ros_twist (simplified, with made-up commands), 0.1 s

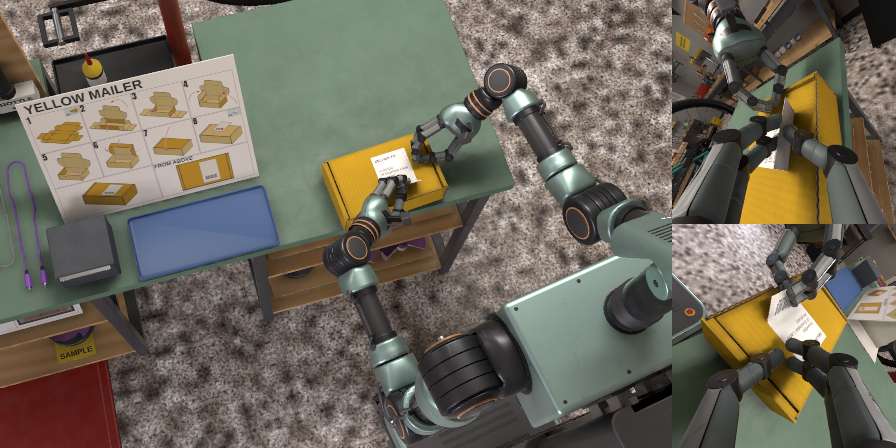R 547 5 923, -10 75 -65, 62 56 55, 1, tips 0 -8 144, 12 10 147, -12 9 147. L 497 76 931, 49 -77 -41, -68 -5 -73, 0, tips 0 6 144, 12 -8 146, -12 -3 146. Base. Camera -37 529 2583, 29 -17 -94, -41 -91 4

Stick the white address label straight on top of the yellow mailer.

right_twist: {linear: {x: 0.010, y: 0.006, z: -0.021}, angular: {x: 0.00, y: 0.00, z: 0.00}}
right_gripper: {position: 0.028}
right_thumb: {thumb_x: 0.000, thumb_y: -0.014, thumb_z: -0.002}
right_index: {index_x: 0.000, index_y: 0.000, index_z: 0.000}
right_middle: {middle_x: 0.000, middle_y: 0.000, middle_z: 0.000}
left_twist: {linear: {x: -0.026, y: 0.000, z: 0.018}, angular: {x: 0.00, y: 0.00, z: 0.00}}
left_gripper: {position: 0.000}
left_thumb: {thumb_x: 0.000, thumb_y: 0.000, thumb_z: 0.000}
left_index: {index_x: 0.000, index_y: 0.000, index_z: 0.000}
left_middle: {middle_x: 0.000, middle_y: 0.000, middle_z: 0.000}
cmd_vel: {linear: {x: 0.000, y: 0.000}, angular: {z: 0.00}}
